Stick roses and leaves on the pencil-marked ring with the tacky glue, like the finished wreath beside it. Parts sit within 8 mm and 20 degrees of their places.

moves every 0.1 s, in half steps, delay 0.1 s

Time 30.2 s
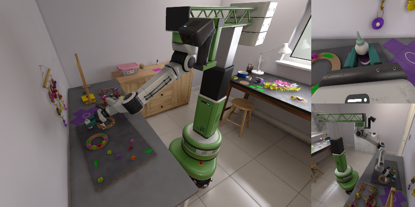C533 R372665439414535462455485588033e465598405

R501512498484500496500
R500508500
R501506503
R502506501500500500512
hold
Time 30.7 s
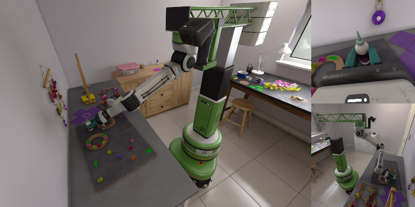C533 R372668438416531456454500589033e463599410

hold
hold
hold
hold
hold
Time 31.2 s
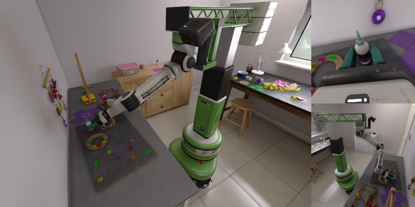C533 R372669438416531456454501589045e463599410

hold
R512494507
R528488516
R553480528
R573474529503498499489
R577474486507498492500
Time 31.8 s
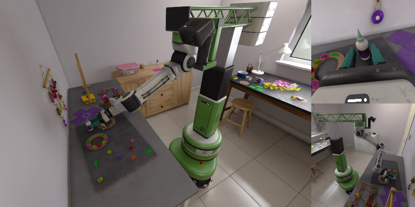C533 R378666441416531456454500589045e464599408

R569480431510496487500e540464412
R559488395512494482500e552452399
R553494390517494478500e560448401
R550496386519492474500
R548496385519492474500
